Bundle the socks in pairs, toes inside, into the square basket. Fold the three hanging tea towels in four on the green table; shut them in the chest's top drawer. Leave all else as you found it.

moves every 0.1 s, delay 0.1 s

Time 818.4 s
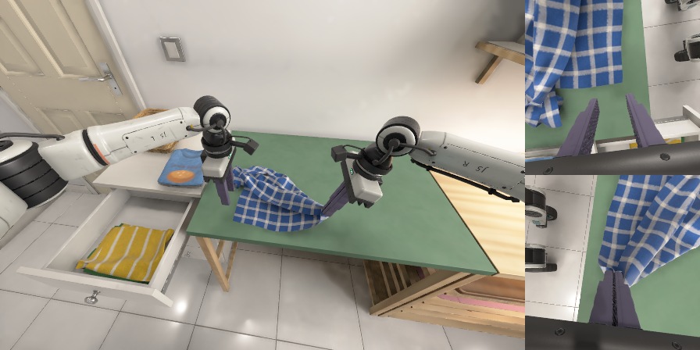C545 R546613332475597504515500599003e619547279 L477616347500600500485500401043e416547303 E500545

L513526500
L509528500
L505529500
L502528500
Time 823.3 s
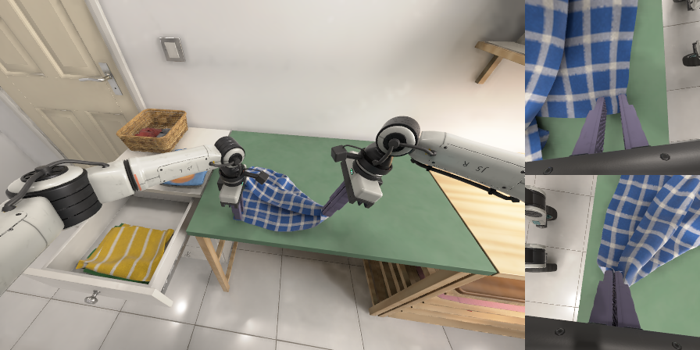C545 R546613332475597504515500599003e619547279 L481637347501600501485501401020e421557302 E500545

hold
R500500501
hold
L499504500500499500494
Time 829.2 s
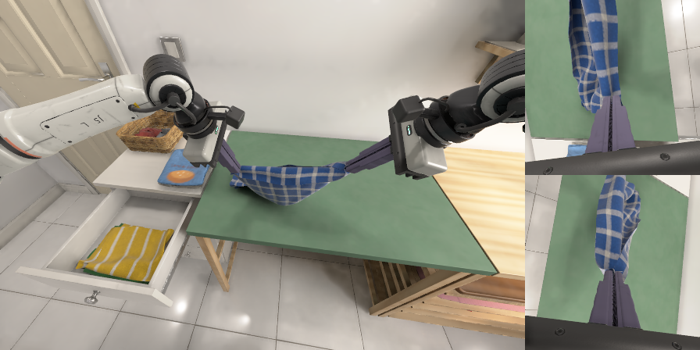C545 R554573338473585546514457589003e630536264 L484583349526591533486537408002e399538296 E500545

R500477500507500499500 L500474501507501496500
R500477500507500499500 L500474501508501497500
R500478499506500499500 L500475500508501497500
R500478499506500499500e502492496 L501475499507501497500
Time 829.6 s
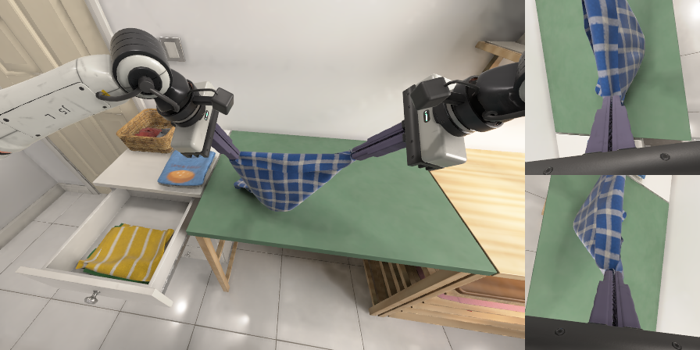C545 R554563338474580554513447584003e630534262 L484572349532585543487548413002e395536294 E500545

R500479498506500499500 L500475499507501497500
R500479498506500499500 L500475499507502498500
R500479498506500499500 L499476498507502498500
R500479498506500499500 L499476498507501497500
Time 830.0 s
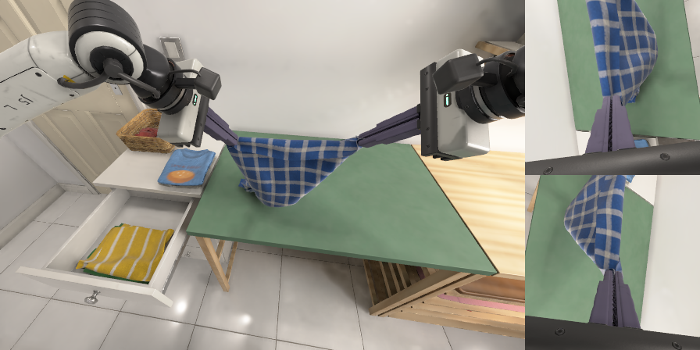C545 R553554337475575561512440579003e631531261 L484561348536578551487558420002e392533291 E500545

R500480498506500499500 L500476498506501497500
R500481498506500499500 L500477498506501498500
R500482497506500499500 L500479498506501498500
R500481497506500500500 L500479497506501498500
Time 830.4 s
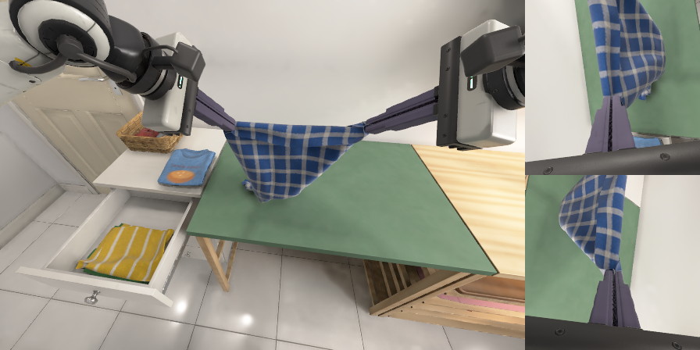C545 R553545336476569568511432573003e631529260 L484550347540572557488566425002e390531290 E500545

R499482497505500500500 L499479497506501498500
R499484497505500499500 L499481497506501498500
R500485498505500499500 L500482497506501498500
R500486498504500499500 L500484497505501498500
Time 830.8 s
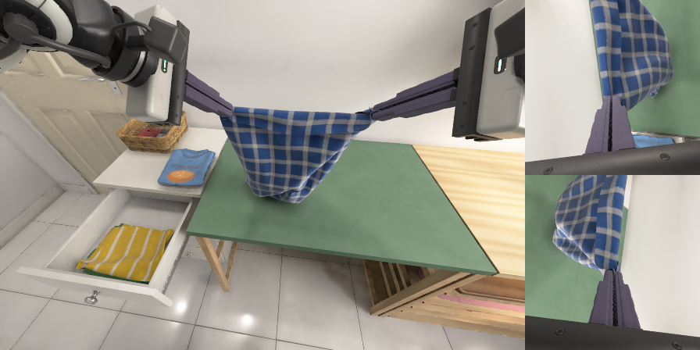C545 R553538335476564573510427567003e631528259 L483542346543565563490573432002e388529288 E500545

R500491498 L500490498
R500497499501500500500
hold
hold
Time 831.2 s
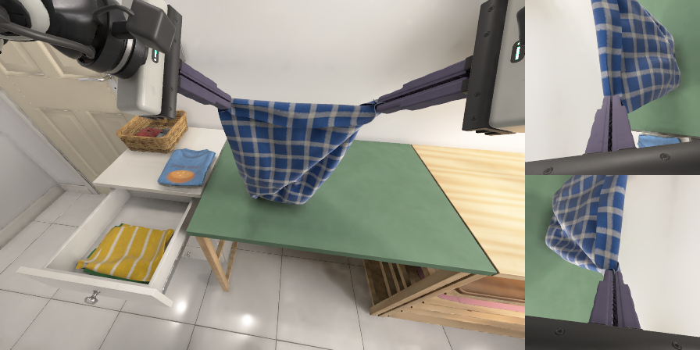C545 R553535334476563574510426566003e631527259 L483539345544563564490574434002e387528287 E500545

hold
hold
hold
hold
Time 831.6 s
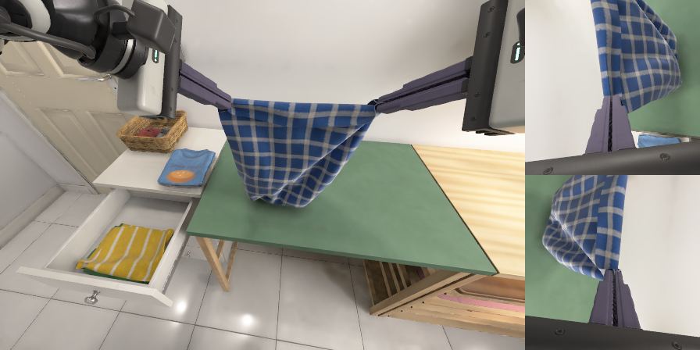C545 R553535334476563574510426566003e631527259 L483539345544563564490574434002e387529287 E500545

hold
hold
hold
hold
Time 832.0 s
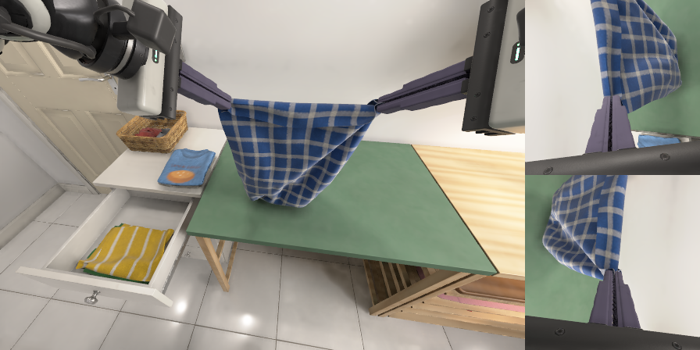C545 R553535334476563574510426566003e631527259 L483539345544563564490574434002e387529287 E500545

hold
hold
hold
hold
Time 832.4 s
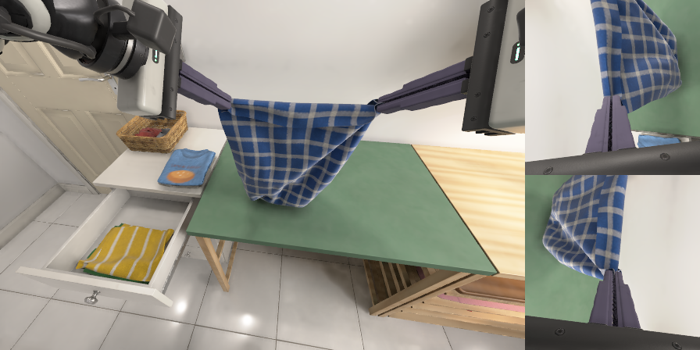C545 R553535334476563574510426566003e631527259 L483539345544563564490574434002e387529287 E500545

hold
hold
hold
hold
hold
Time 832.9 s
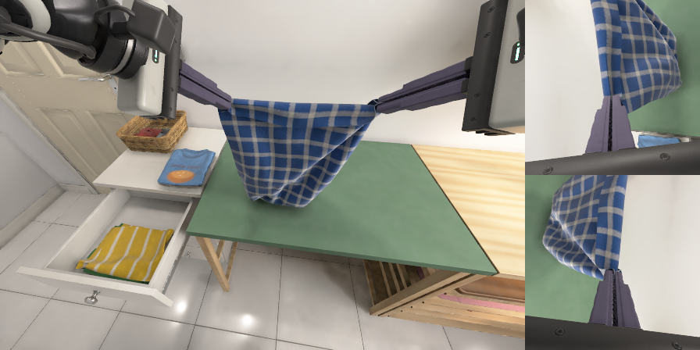C545 R553535334476563574510426566003e631527259 L483539345544563564490574434002e387529287 E500545

hold
hold
R500499500500503503500 L499499500501500500500
R500498500500506507500 L499497499502500500500
R500497500500507509500 L499497499503500500500
